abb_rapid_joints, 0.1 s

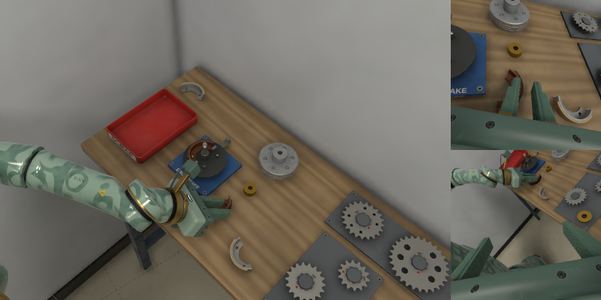R joints 82 38 -31 136 -113 100 4, 391 -57 1081, 16 77 -62, 87 -41 -29, 110. L joints 84 76 -85 130 49 -57 -98, 549 287 863, 74 -18 -65, -16 -98 9, 19. Torso joints 202. Camera 279 -40 1673, 37 44 -82, 79 -61 3
T_ROB_R: MoveAbsJ [82.4,38.2,-31.1,135.8,-113.3,99.5,4.5], vmax, fine, tool0;
T_ROB_R: g_MoveTo 110.0;
T_ROB_L: MoveAbsJ [83.8,76.4,-84.6,130.3,49.5,-56.9,-97.9], vmax, fine, tool0;
T_ROB_L: g_MoveTo 18.8;
Set_torso [202.1];

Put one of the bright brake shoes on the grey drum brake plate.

T_ROB_R: MoveAbsJ [82.4,38.2,-31.0,135.8,-113.3,99.6,4.5], vmax, fine, tool0;
T_ROB_L: MoveAbsJ [89.7,72.7,-83.7,129.5,67.6,-68.5,-88.5], vmax, fine, tool0;
T_ROB_L: g_MoveTo 58.9;
